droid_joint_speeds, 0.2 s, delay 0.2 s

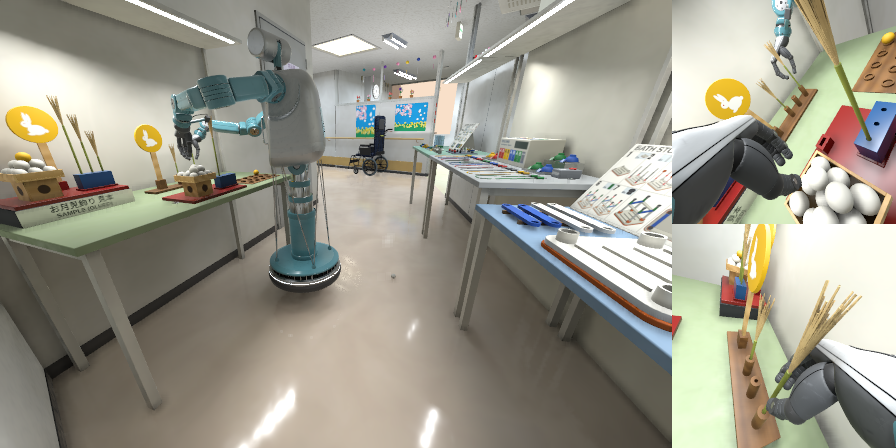R joints 62 15 -43 58 60 -61 1, 637 -79 887, -15 29 -95, 89 45 0, 24, tips 15 28 124, 21 66 125, 4 67 125. L joints 63 72 -65 119 74 -51 6, 457 266 937, 0 0 -100, -77 64 0, 24, tips 15 -28 124, 21 -66 125, 4 -66 125. Torso joints 307. Base. Camera -214 1410 1036, 0 -93 -37, -100 0 -1

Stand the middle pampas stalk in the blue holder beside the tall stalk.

[0.00, 0.00, 0.00, 0.00, 0.00, 0.00, 0.00, 0.84, 0.000, 0.020, 0.000, 0.000, -0.026, 0.000, 0.000, -0.023, 0.000, 0.00, 0.00, 0.00, 0.00, 0.00, 0.00, 0.00, 0.75, 0.000, 0.000, 0.000, 0.000, 0.000, 0.000, 0.000, 0.000, 0.000, 0.000, 0.000, 0.000, 0.00]
